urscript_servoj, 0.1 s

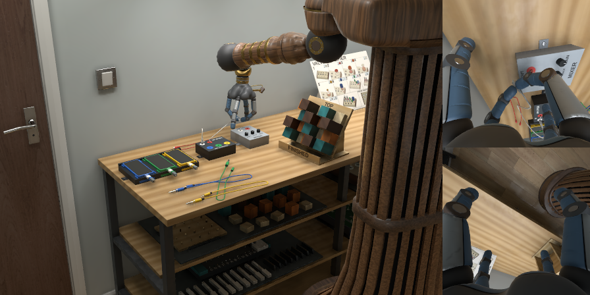R joints 101 83 -88 134 86 -96 -57, 411 -497 283, 0 0 -100, 0 100 0, 195, tips 0 -110 179, 109 0 179, 0 109 179, -109 0 179. L joints 26 75 -98 61 80 -84 87, 804 211 72, -10 10 -99, -65 -76 -1, 3, tips 0 11 163, 115 0 177, 0 -12 163, -115 0 177. Torso joints 404. Base. Camera -1331 1166 938, 85 -34 -39, -38 -93 -1
servoj([1.7541, 1.4436, -1.5431, 2.3390, 1.4962, -1.6771, -0.9917]) # right
rq_move(0) # right
set_thumb([0.000, -0.110, 0.179]) # right
set_index([0.109, 0.000, 0.179]) # right
set_middle([0.000, 0.109, 0.179]) # right
set_ring([-0.109, 0.000, 0.179]) # right
servoj([0.4531, 1.3133, -1.7148, 1.0614, 1.3920, -1.4601, 1.5110]) # left
rq_move(251) # left
set_thumb([0.000, 0.011, 0.163]) # left
set_index([0.115, 0.000, 0.177]) # left
set_middle([0.000, -0.012, 0.163]) # left
set_ring([-0.115, 0.000, 0.177]) # left
set_torso([0.404])
set_base([0.000, 0.000, 0.0000])

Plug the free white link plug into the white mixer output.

servoj([1.7546, 1.4436, -1.5437, 2.3380, 1.4955, -1.6770, -0.9930]) # right
servoj([0.5614, 1.3124, -1.7271, 1.1491, 1.3934, -1.4677, 1.5737]) # left
rq_move(255) # left
set_thumb([0.000, 0.005, 0.158]) # left
set_middle([0.000, -0.003, 0.156]) # left
set_base([0.000, 0.000, -0.0005])
